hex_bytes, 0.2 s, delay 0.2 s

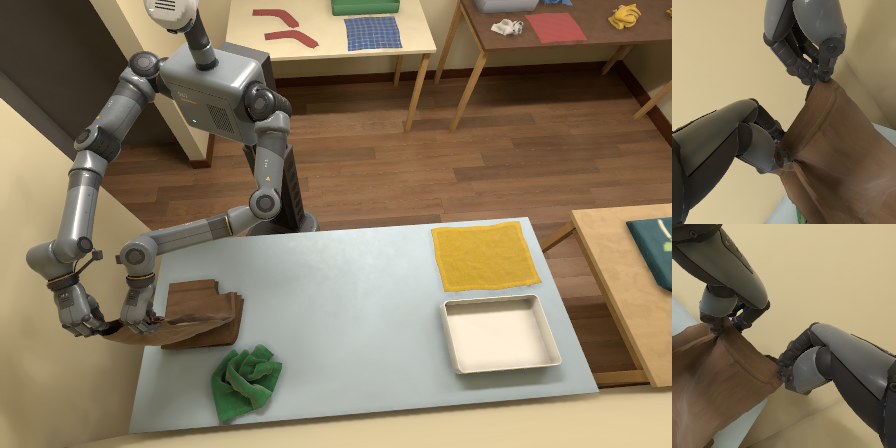R -645 903 169, 11 96 -26, 36 -28 -89, 0, tips 16 45 121, 24 54 124, 6 54 123, -13 50 121. L -528 926 177, 11 96 -25, 24 22 94, 1, tips 14 -35 124, 24 -51 125, 6 -54 127, -13 -48 121. Base. Camera 1329, 0 88 47, 100 0 0

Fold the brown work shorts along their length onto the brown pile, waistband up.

80A842733800800800FFF8008008008008008008008008008008008007DD7D0728800800800FFF800800800800800800800800800800800800800800800
